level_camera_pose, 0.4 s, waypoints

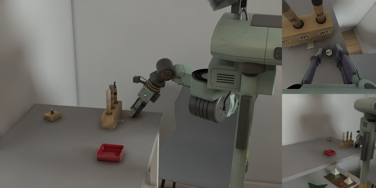R -27 752 1630, -50 83 23, 41 0 91, 34. Base. Camera 781, 0 38 92, 100 0 0
R493688657450583523541500591034 B500500500

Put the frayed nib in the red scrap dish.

R488648658478597510541500591034
